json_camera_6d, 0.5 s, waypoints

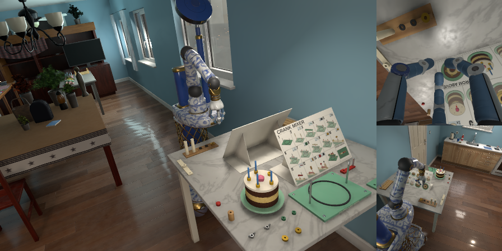R 193 -27 1587, 16 90 40, 90 4 -44, 23, tips 0 -19 146, 17 10 147, -17 9 147. Base. Camera 876, -16 -90 -41
{"arm": {"position": [0.193, -0.027, 1.587], "rotation": [0.412, -0.431, 0.803, 0.898, 0.040, -0.439], "gripper": 0.023, "thumb": [0.000, -0.019, 0.146], "index": [0.017, 0.010, 0.147], "middle": [-0.017, 0.009, 0.147]}, "base": [0.000, 0.000, 0.000]}

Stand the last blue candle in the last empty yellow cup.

{"arm": {"position": [0.355, -0.072, 1.687], "rotation": [0.410, -0.439, 0.800, 0.897, 0.037, -0.440], "gripper": 0.022, "thumb": [0.000, -0.019, 0.146], "index": [0.016, 0.009, 0.146], "middle": [-0.016, 0.009, 0.147]}, "base": [0.000, 0.000, 0.000]}
